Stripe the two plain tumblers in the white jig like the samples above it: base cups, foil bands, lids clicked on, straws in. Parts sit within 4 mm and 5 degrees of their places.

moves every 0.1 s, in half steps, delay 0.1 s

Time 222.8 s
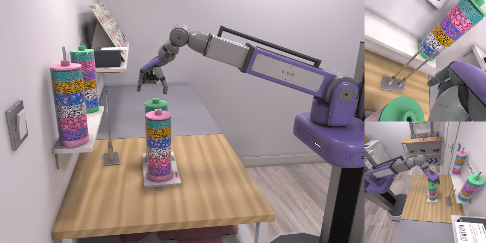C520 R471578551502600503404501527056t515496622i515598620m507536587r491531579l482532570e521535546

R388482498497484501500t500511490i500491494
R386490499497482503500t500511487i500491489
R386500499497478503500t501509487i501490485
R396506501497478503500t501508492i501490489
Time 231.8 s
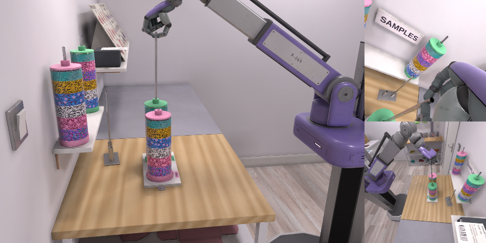C520 R478534551502600499402502521000t517538604i519556603m507532570r492529565l483531557e525497549

R497594503
R499600502
R501604503
R501606503
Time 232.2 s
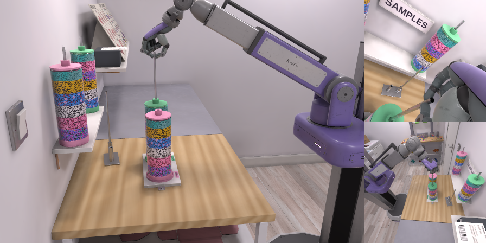C520 R476553551504600498402504520000t517538604i519556603m507532570r492529565l483531557e525513550

R502602501t501506496i501495497r500500498
R502594501
R502582501
R501562503
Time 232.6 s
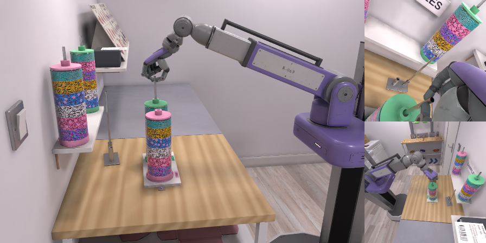C520 R476574551504600498402504521000t518538603i519556603m507532570r492528565l483531556e526532550

R501540503t501504497i501496498
R501518503t500501499i500498499r500500499
R502504501t500499500i500501500r500500501
Rr499500500
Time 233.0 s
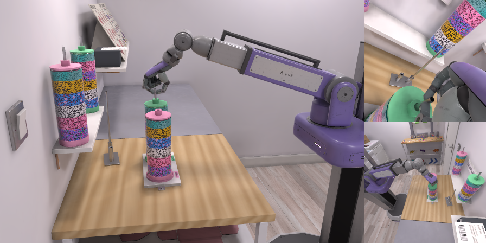C520 R476584551504600498402504521000t518538603i519556604m507532570r492528565l483531556e526540550

Rt500499500r500500499
Rt500499500i500501500r500500499
Rt500496500i500503501
Rt499492501i499508501m500500504r500500503l500500503
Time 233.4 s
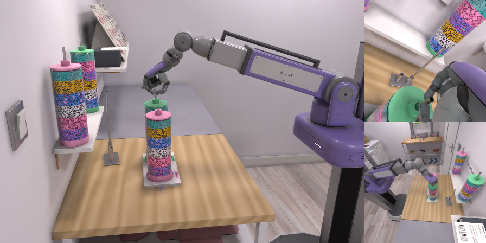C520 R476584551503600498402504521000t518537604i519558604m507532570r492528565l483531557e526540550

Rt500491501i499508501m500502509r499501506l499500505
Rt500496500m500503510l499501510
Ri499502500m500503509l500500506
Rm499502508r500501503l500500503
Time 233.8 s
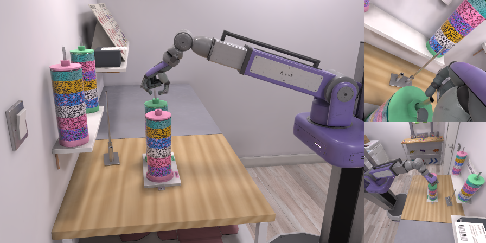C520 R476584551503600498402504521006t517529604i518565605m507533576r492529569l483531560e526540550

Rm500501503r500501503l500500505
Rm500501503r500501503
Rm500501503r500501503
Rm500501502r500501503l500501502
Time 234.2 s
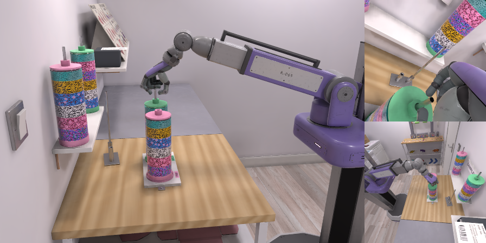C520 R476584551503600498402504521007t518529604i518567605m507536584r492530575l482531567e526540550

Rm500500502l500501502
hold
R499488502
R501468503l500501501
R500440511500504500500t500499500i500501500
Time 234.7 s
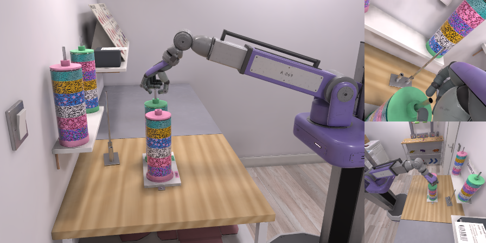C520 R476582551503600498402504521007t518529604i518567605m507536587r492531578l482532570e526539550

R499416521500512500500
R478414531499520502500
R447436534501528503500
R416472532501532503500
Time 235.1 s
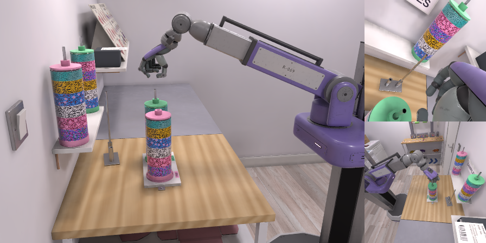C520 R473567556502600498405503530009t518528604i518567605m507536587r492531578l482532570e524527551

R397506521501530503500
R389528513501528503500
R390536510503528503500
R390536510503528503500
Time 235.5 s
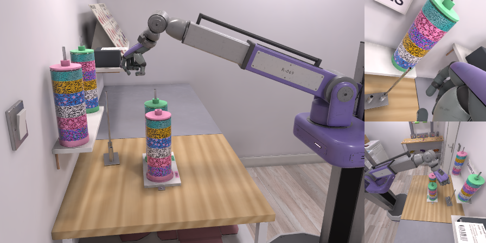C520 R452568560501600498413502550009t518528604i518567605m507536587r492531578l482532570e504525550

R393534508503526503500
R406532507501522503500
R428524504501518503500
R456516503501512503500
